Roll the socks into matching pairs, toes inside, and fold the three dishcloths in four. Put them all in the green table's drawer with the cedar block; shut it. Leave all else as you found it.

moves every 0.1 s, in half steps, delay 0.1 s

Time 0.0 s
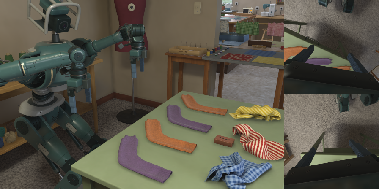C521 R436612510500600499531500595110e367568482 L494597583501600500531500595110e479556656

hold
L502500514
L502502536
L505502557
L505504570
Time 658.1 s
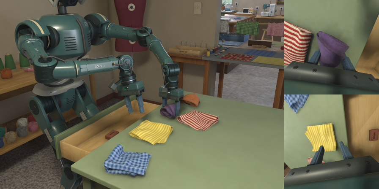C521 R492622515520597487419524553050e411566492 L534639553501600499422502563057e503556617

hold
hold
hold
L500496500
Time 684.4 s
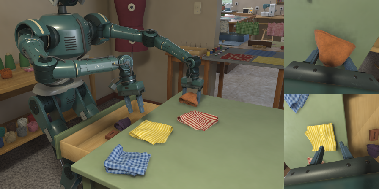C521 R492622515520597487419524553050e411566492 L565639591500600500416500555068e510561637

hold
L500500500500500500497
hold
L500500500500500500497
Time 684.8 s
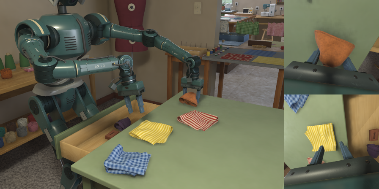C521 R492622515520597487419524553050e411566492 L565639591500600500416500555062e510561637

hold
L500500500500500500497
hold
L500500500500500500497
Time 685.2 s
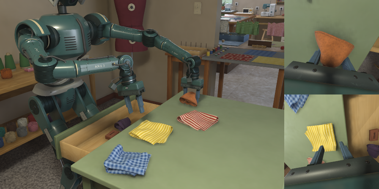C521 R492622515520597487419524553050e411566492 L565639591500600500416500555056e510561637

hold
L500500500500500500497
hold
L500500500500500500497
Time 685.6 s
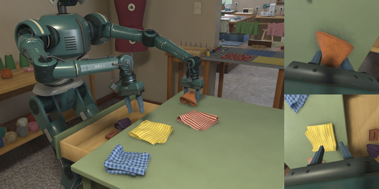C521 R492622515520597487419524553050e411566492 L565639591500600500416500555050e510561637

hold
L500500500500500500497
hold
L500500500500500500497
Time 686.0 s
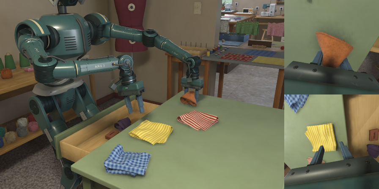C521 R492622515520597487419524553050e411566492 L565639591500600500416500555044e510561637

hold
L500500500500500500497
hold
L500502500500500500497
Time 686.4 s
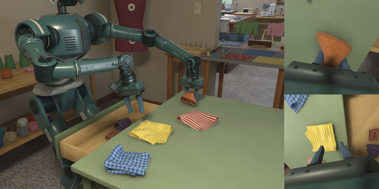C521 R492622515520597487419524553050e411566492 L565639591500600500416500555039e510561637

hold
L500500500500500500497
L500500500
L500500500500500500497
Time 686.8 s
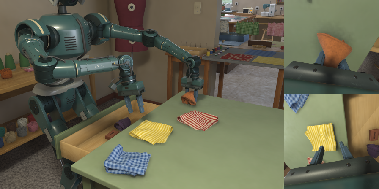C521 R492622515520597487419524553050e411566492 L565639591500600500416500555033e510561637

hold
L500502500500500500497
hold
L498500501500500500497
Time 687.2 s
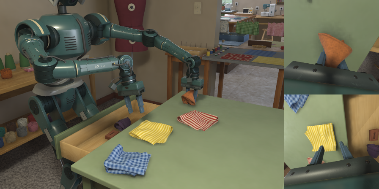C521 R492622515520597487419524553050e411566492 L565639591500600500416500555029e510561637

hold
L500502500500500500497
hold
L500502500500500500497
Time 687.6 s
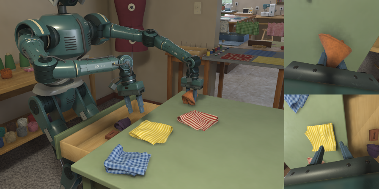C521 R492622515520597487419524553050e411566492 L564639591500600500416500555024e510561638

hold
L500500500500500500497
hold
L500502500500500500497
hold
L500502500500500500497
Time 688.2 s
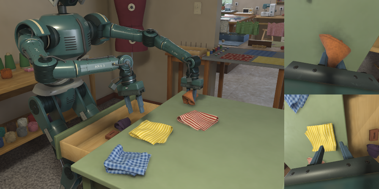C521 R492622515520597487419524553050e411566492 L564639591500600500416500555019e510561638

hold
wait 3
L498484501
L495464503
L493448504500498500497
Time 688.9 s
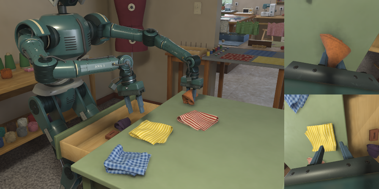C521 R492622515520597487419524553050e411566492 L564636591500600500416500555019e511559640

L489446505
L487452506
L484466505
Re500502500 L471482507e504472528
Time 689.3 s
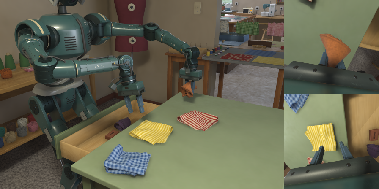C521 R492622515520597487419524553050e411566492 L561626592500600500416500554019e512552646

L456492509501500502500
L434496512
L415498512501500502500
L401500512502500503500
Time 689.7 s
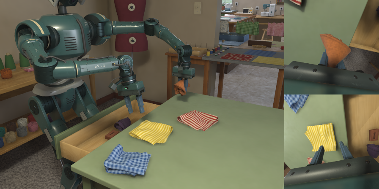C521 R492622515520597487419524553050e411567492 L548625595499600500416499554019e513547656

L393500512
L392498513
L396498512
L411500510502502503500
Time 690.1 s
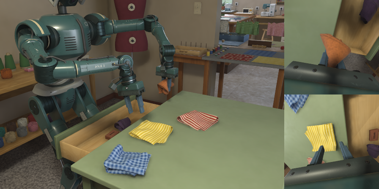C521 R492622515520597487419524553050e411567492 L526625597499600501416498554019e512544665

L427504509
L441518508502500503500e499498503
L452536507
L459562507502500503500
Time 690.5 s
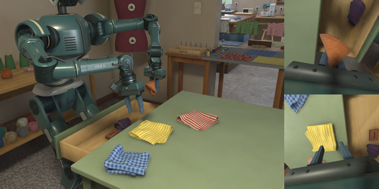C521 R492622515520597487419524553050e411567492 L513629599497600502416496554019e512544666

L461584506
L466596506500500504500
L472590504
L479572504501500502500
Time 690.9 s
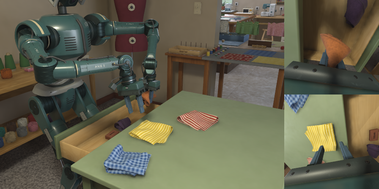C521 R492622515520597487419524553050e411567492 L506648600495600503416494555019e512553662

L488550503e500524481
L494526502e500508486
Le500502493
hold
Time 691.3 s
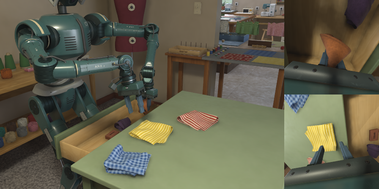C521 R492622515520597487419524553050e411567492 L504655600494600504416493555019e512556659

hold
hold
hold
L495516503
L488534508
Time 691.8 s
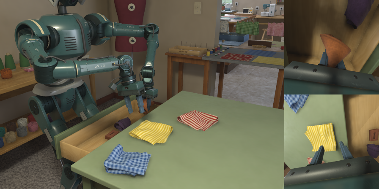C521 R492622515520597487419524553050e411567492 L504656601495600504416493555019e512557659

L482546509
L480550510
L479546511e494536502
L476538515e492538510
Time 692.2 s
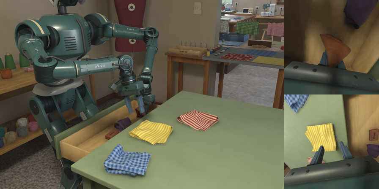C521 R492622515520597487419524553050e411566492 L500666603494600504416493555019e512564658

L475524516e494526516
L471516518
L470510520
L466510522
